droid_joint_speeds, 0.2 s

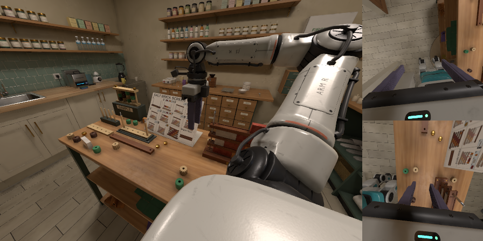R joints 32 130 -27 111 -55 89 5, 263 -499 271, 0 0 -100, -8 -100 0, 47. L joints 162 10 -126 68 -22 108 -135, 363 85 492, 0 0 -100, 0 -100 0, 128. Torso joints 389. Base. Head -63 29. Camera 111 -81 525, 40 -78 -48, -89 -45 0

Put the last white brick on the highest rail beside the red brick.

[-0.01, 0.00, 0.01, 0.00, 0.00, 0.00, 0.00, 0.64, 0.00, 0.00, 0.00, 0.00, 0.00, 0.00, 0.00, 0.00, 0.000, 0.291, 0.000, 0.01, 0.00, 0.00]
